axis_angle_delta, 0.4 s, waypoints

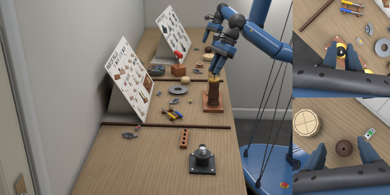R 243 -574 889, 47 18 -86, 36 -93 0, 73. L 526 126 1007, 48 12 -87, 24 -97 0, 23. Base. Camera 1161 1468 1614, -21 -87 -45, -97 25 -4

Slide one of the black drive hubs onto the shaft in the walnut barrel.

right position: 0.0 0.0 0.0
left position: 0.0 -0.1 -2.5; rotation: -0.24 -0.93 -0.27 0.1; gripper: 1.3
base: 0.0 0.0 0.0
